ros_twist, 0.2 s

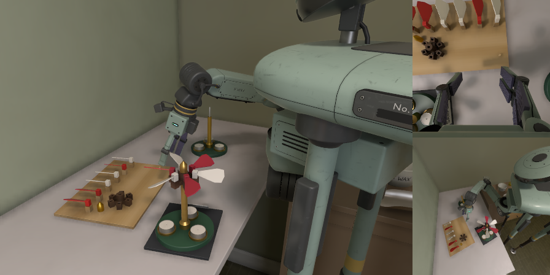R 588 92 958, 28 19 -94, 52 -86 -2, 77. Base. Camera -108 551 1362, 70 -60 -39, -65 -76 1

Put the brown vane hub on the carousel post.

twist: {linear: {x: -0.050, y: 0.276, z: -0.006}, angular: {x: 0.11, y: -0.14, z: 0.95}}
gripper: {position: 0.077}
cmd_vel: {linear: {x: 0.000, y: 0.000}, angular: {z: 0.00}}
